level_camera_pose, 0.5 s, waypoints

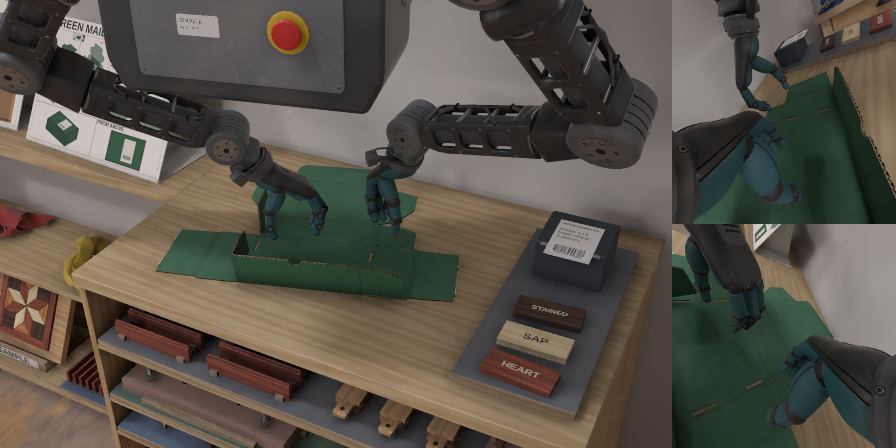R 74 824 1292, 7 98 -19, -40 21 89, 56, tips 15 11 125, 21 82 125, 4 83 125, -12 83 122. L -93 836 1285, -1 100 -2, -97 -1 -26, 62, tips 15 -9 124, 21 -86 125, 4 -86 125, -12 -86 122. Base. Camera 897, -1 54 84, 100 2 0
R519706573507598481460521589056t500500500i500500500m500500500r500500500 L477709571499600498403499474062t500500500i500500500m500500500r500500500 B500500500

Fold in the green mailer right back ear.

R530707574502594466494534594051t500504500i500497500m500499500r500499500 L479719566500600498403499476063
